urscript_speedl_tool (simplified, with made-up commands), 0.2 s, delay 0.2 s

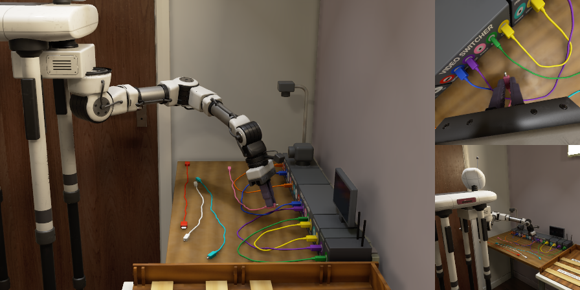R 170 647 1574, 31 94 -16, -45 0 -89, 12. Base. Camera 728, 0 28 96, 100 -1 0

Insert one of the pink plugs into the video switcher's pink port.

speedl(in_tool([0.057, -0.022, 0.038, 0.25, -0.01, -0.65]), a=5)
rq_move(255)
set_base([0.000, 0.000, 0.00])
